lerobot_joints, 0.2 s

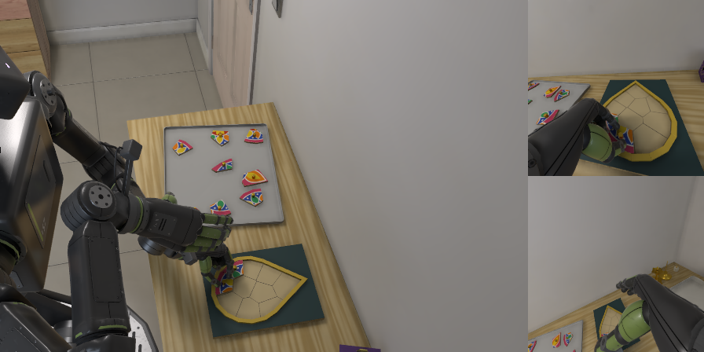R joints 104 48 -69 143 -112 91 -39, 387 -75 449, 33 65 -68, 87 -50 -6, 96, tips 15 -12 123, 21 106 124, 4 106 125, -13 107 122, -28 104 102. L joints 19 16 -59 106 -18 -82 106, 444 17 38, 30 -36 -88, -81 -59 -3, 9, tips 15 -30 124, 16 -65 126, 6 -44 70, -9 -41 62, -21 -40 56. Torso joints 395. Base. Camera 390 -673 1264, 12 63 -77, 99 -9 8
{"right_j1.pos": 104.4, "right_j2.pos": 48.1, "right_j3.pos": -68.7, "right_j4.pos": 142.7, "right_j5.pos": -112.2, "right_j6.pos": 91.0, "right_j7.pos": -38.9, "right_grip.pos": 100, "right_thumb_x.pos": 14.9, "right_thumb_y.pos": -12.0, "right_thumb_z.pos": 123.1, "right_index_x.pos": 21.1, "right_index_y.pos": 105.6, "right_index_z.pos": 124.2, "right_middle_x.pos": 3.9, "right_middle_y.pos": 106.3, "right_middle_z.pos": 125.3, "right_ring_x.pos": -12.5, "right_ring_y.pos": 106.7, "right_ring_z.pos": 121.6, "right_little_x.pos": -28.2, "right_little_y.pos": 104.3, "right_little_z.pos": 102.2, "left_j1.pos": 19.1, "left_j2.pos": 16.0, "left_j3.pos": -59.1, "left_j4.pos": 105.9, "left_j5.pos": -17.9, "left_j6.pos": -82.3, "left_j7.pos": 106.4, "left_grip.pos": 10, "left_thumb_x.pos": 15.1, "left_thumb_y.pos": -30.0, "left_thumb_z.pos": 124.4, "left_index_x.pos": 15.6, "left_index_y.pos": -64.9, "left_index_z.pos": 125.9, "left_middle_x.pos": 6.3, "left_middle_y.pos": -43.8, "left_middle_z.pos": 70.3, "left_ring_x.pos": -9.4, "left_ring_y.pos": -40.8, "left_ring_z.pos": 62.2, "left_little_x.pos": -21.4, "left_little_y.pos": -40.0, "left_little_z.pos": 56.2, "t1.pos": 394.9, "forward.pos": 0.0, "left.pos": 0.0, "turn_left.pos": 0.0}

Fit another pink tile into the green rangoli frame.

{"right_j1.pos": 104.4, "right_j2.pos": 48.1, "right_j3.pos": -68.7, "right_j4.pos": 142.7, "right_j5.pos": -112.2, "right_j6.pos": 91.0, "right_j7.pos": -38.9, "right_grip.pos": 100, "right_thumb_x.pos": 14.9, "right_thumb_y.pos": -12.0, "right_thumb_z.pos": 123.1, "right_index_x.pos": 21.1, "right_index_y.pos": 105.6, "right_index_z.pos": 124.3, "right_middle_x.pos": 3.9, "right_middle_y.pos": 106.3, "right_middle_z.pos": 125.3, "right_ring_x.pos": -12.6, "right_ring_y.pos": 106.7, "right_ring_z.pos": 121.6, "right_little_x.pos": -28.2, "right_little_y.pos": 104.3, "right_little_z.pos": 102.2, "left_j1.pos": 19.7, "left_j2.pos": 16.2, "left_j3.pos": -58.4, "left_j4.pos": 108.4, "left_j5.pos": -16.7, "left_j6.pos": -84.3, "left_j7.pos": 104.6, "left_grip.pos": 15, "left_thumb_x.pos": 15.2, "left_thumb_y.pos": -26.0, "left_thumb_z.pos": 124.3, "left_index_x.pos": 15.1, "left_index_y.pos": -66.4, "left_index_z.pos": 126.0, "left_middle_x.pos": 6.3, "left_middle_y.pos": -43.9, "left_middle_z.pos": 73.3, "left_ring_x.pos": -9.4, "left_ring_y.pos": -40.8, "left_ring_z.pos": 63.7, "left_little_x.pos": -21.4, "left_little_y.pos": -39.1, "left_little_z.pos": 58.8, "t1.pos": 395.0, "forward.pos": 0.1, "left.pos": 0.1, "turn_left.pos": 0.0}
